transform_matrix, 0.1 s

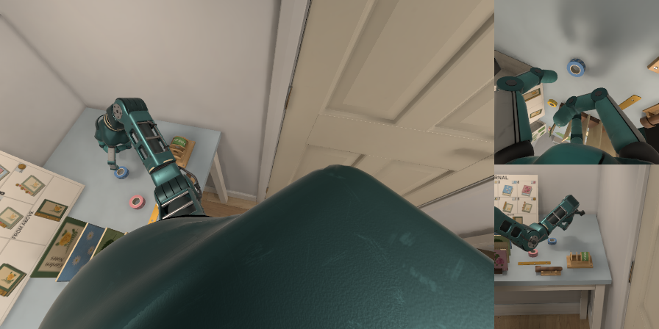R 638 -7 90, 6 37 -93, -94 -29 -17, 55, tips 0 -42 146, -19 -11 99, -39 22 152. Base. Camera 74 -46 728, 32 -33 -89, -72 -69 0
matrix: 0.338 -0.940 0.055 0.638 -0.880 -0.295 0.372 -0.007 -0.333 -0.174 -0.927 0.090; gripper: 0.055; thumb: 0.000 -0.042 0.146; index: -0.019 -0.011 0.099; middle: -0.039 0.022 0.152
base: 0.000 0.000 0.000

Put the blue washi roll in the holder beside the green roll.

matrix: 0.255 -0.965 0.067 0.640 -0.837 -0.186 0.514 0.010 -0.484 -0.187 -0.855 0.069; index: -0.018 -0.011 0.099; middle: -0.039 0.023 0.153
